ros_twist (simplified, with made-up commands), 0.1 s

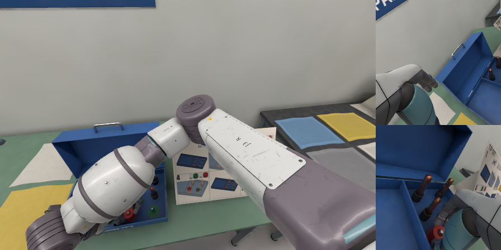R 414 181 35, 3 -6 -100, 63 -78 6, 27, tips 21 34 153, 30 82 155, 6 81 154. L 487 496 357, 1 1 -100, -90 44 -1, 119, tips 22 14 152, 30 -130 154, 6 -130 154. Base. Head -10 42. Camera 199 -14 649, 73 -13 -67, -17 -98 0

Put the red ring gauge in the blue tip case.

right_twist: {linear: {x: 0.000, y: 0.000, z: 0.000}, angular: {x: 0.00, y: 0.00, z: 0.00}}
right_gripper: {position: 0.028}
right_thumb: {thumb_x: 0.000, thumb_y: 0.000, thumb_z: 0.000}
right_index: {index_x: 0.000, index_y: 0.000, index_z: 0.000}
right_middle: {middle_x: 0.000, middle_y: 0.000, middle_z: 0.000}
left_twist: {linear: {x: 0.000, y: 0.000, z: 0.000}, angular: {x: 0.00, y: 0.00, z: 0.00}}
left_gripper: {position: 0.119}
left_thumb: {thumb_x: 0.000, thumb_y: 0.000, thumb_z: 0.000}
left_index: {index_x: 0.000, index_y: 0.000, index_z: 0.000}
left_middle: {middle_x: 0.000, middle_y: 0.000, middle_z: 0.000}
cmd_vel: {linear: {x: 0.000, y: 0.000}, angular: {z: 0.00}}
head: {pan: 0.00, tilt: 0.00}
